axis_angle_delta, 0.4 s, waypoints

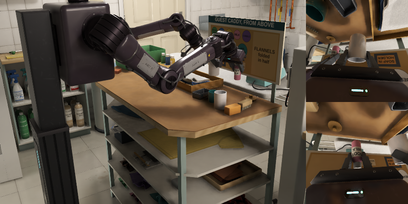R 764 -65 139, 61 20 -76, -31 95 0, 30. L 724 56 150, 59 -25 -77, 38 92 0, 54. Base. Camera -292 -1171 528, 45 83 -34, 87 -49 -4

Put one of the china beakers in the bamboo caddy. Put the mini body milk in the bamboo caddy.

right position: -1.7 0.3 2.3; rotation: -0.05 0.03 -1.00 6.3; gripper: 2.7
left position: -3.1 4.1 1.7; rotation: 0.01 0.00 1.00 21.8; gripper: 5.1
base: 0.0 0.0 0.0
